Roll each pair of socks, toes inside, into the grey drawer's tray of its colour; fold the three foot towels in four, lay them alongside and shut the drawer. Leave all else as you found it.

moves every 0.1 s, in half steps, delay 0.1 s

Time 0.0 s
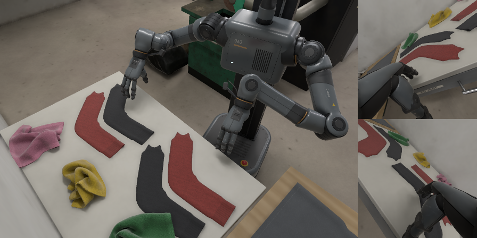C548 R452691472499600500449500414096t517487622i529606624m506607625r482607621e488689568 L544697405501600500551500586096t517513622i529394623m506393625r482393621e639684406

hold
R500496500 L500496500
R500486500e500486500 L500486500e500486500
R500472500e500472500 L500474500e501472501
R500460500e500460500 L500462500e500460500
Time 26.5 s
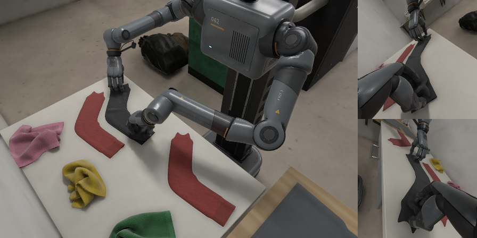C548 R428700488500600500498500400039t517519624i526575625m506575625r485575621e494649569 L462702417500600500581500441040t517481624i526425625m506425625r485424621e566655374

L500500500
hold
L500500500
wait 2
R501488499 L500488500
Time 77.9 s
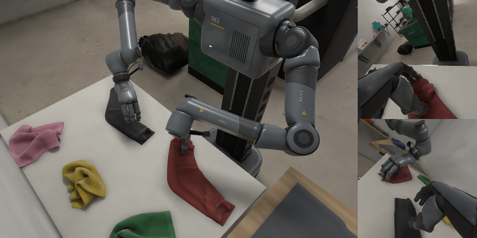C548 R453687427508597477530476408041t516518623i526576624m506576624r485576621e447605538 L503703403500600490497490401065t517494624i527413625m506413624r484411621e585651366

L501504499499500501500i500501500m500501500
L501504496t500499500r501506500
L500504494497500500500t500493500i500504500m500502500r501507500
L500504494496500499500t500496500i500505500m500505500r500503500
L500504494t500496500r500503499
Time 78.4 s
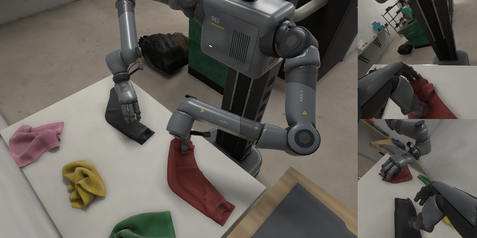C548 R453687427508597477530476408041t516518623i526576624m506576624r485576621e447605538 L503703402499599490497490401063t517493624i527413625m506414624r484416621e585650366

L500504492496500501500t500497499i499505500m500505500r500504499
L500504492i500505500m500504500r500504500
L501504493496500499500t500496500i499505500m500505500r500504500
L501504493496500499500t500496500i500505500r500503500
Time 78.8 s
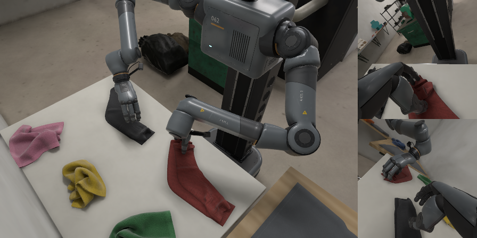C548 R453687427508597477530476408041t516518623i526576624m506576624r485576621e447605538 L503703401499599488497488401052t517488623i527418624m506419624r484420621e585650365

L501504493i500502500m500500501r500504500
L500504492496498501500t500499500i500502500m500501500r500502500
Lt500496500i500504500m500505500r500505500
L501506493496500499500m500505500
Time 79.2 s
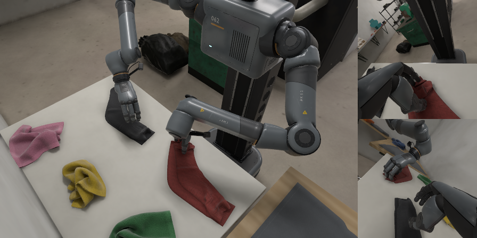C548 R453687427508597477530476408041t516518623i526576624m506576624r485576621e447605538 L503703400499599486497486401046t517484623i526422624m506422625r485424621e585650365

L501506493t500496500i500504500m500505500r500505500
L500504492497500500500t500496500i500504500m500504500
L500504492496500501500t500496500i500504500m500505500r500504500
L500504492t500496500i500504500
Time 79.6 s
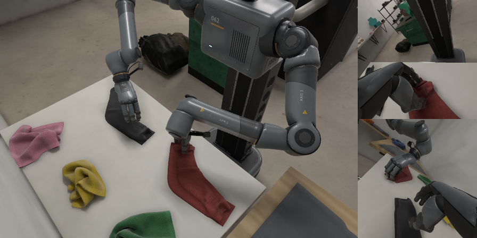C548 R453687427508597477530475408041t516518623i526576624m506576624r485576621e447605538 L503703399500599485497485401037t517480623i526426624m506428624r485429621e585649365

L501504493497500500500t500496500m500505500r500505500
L501504493496500499500t500496500i500503501
L500504492t500496500m500504500r500505500
L500504492497500500500t500496500i500503501m500503500r500503500
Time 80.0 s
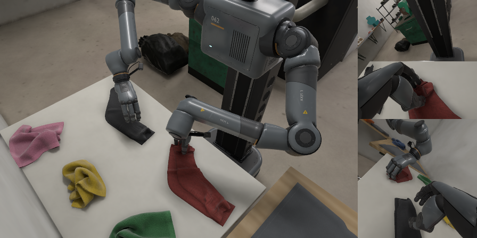C548 R453687427508597477530476408041t516518623i526576624m506576624r485576621e447605538 L503703398499599483497483402027t517476623i526431624m506433624r486434621e585649365

L500504492496500501500t500496500i500504500m500505500r500504500
L500504492t500496500i500505500
L501504493497500500500t500496500i500504500
Lt500499500i500499500m500501500r500503500
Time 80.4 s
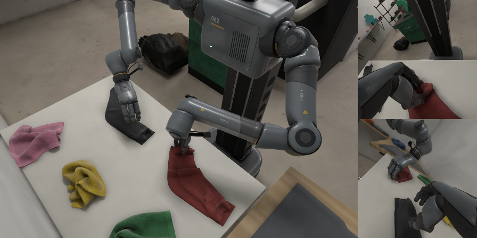C548 R453687427508597477530476408041t516518623i526576624m506576624r485576621e447605538 L503703397499598481497481402018t517471624i525437624m506438624r486438621e585649365

Lt500495499i500501500m500502500r500505500
L500502497t499498500m500501500r500501500
Lt500498500i500499501m500499500r500503500
Lt500494499i500502500m500501500r500502500
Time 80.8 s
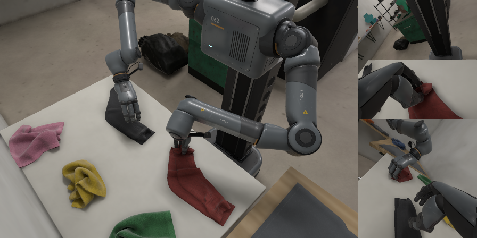C548 R453687427508597477530476408041t516518623i526576624m506576624r485576621e447605538 L503704396499598481497481402011t517468623i525440624m506440624r486441621e585649365

Lt500499500i500499500m500500501r500501500
Lt500494499i500502500m500502500r500502500
Lt500501501i500500501m500501500r500497500
Lt500497499i500501500r500502500
Lt500500501m500501500r500499500
Lt500497499i500501500r500504500
L500502497t501493498i500504499m500502499
Lt500499500i500502501m500502500r500501500
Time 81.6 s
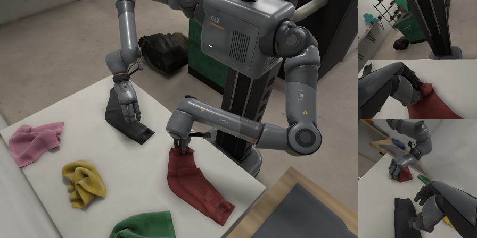C548 R453687427508597477530476408041t516518623i526576624m506576624r485576621e447605538 L503704396499598480497480402006t517464624i525441624m506442624r487443621e585649365

Lt500495499i500501500m500501500r500501500
Lt500502501r500498500
Lt500496499i500502499m500501500r500503500
Lt500498500i500502500m500503500
Lt500495500i500504500m500505500r500505500
Lt500495500m500505500r501506500
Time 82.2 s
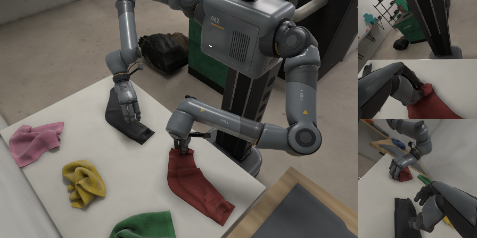C548 R453687427508597477530476408041t516518623i526576624m506576624r485576621e447605538 L503704396499598480497480402004t517464624i524443624m506443625r487446621e585649365

Lt500493500i500505500m500506500
Lt500498499i499506500m500507499
L500504497i499507500m500507499
Lt500495498i499507498m500504498
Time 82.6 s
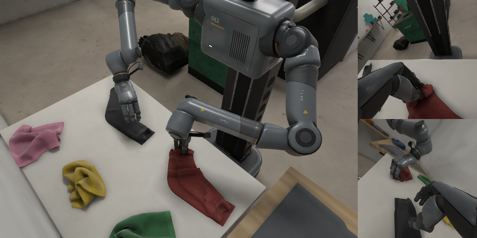C548 R453687427508597477530476408041t516518623i526576624m506576624r485576621e447605538 L503703396499598480497480402002t516464625i524445626m506447626r487452621e585649365

Lt501486497i500504498m500503498
Lt502479495i499506497m500504497
Lt503474492i499510496m500506497
hold
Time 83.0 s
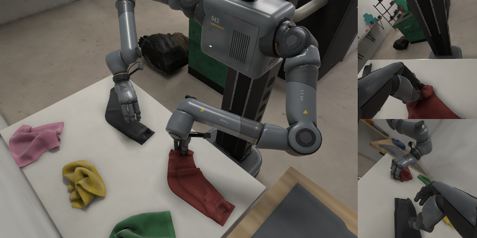C548 R453687427508597477530476408041t516518623i526576624m506576624r485576621e447605538 L503704396499598480497480402001t516464625i524446625m506447626r487452621e585649365

hold
L501500499506500500500
L500494494513500499500
L500486489518500499500m500508496
L500482489523500500500
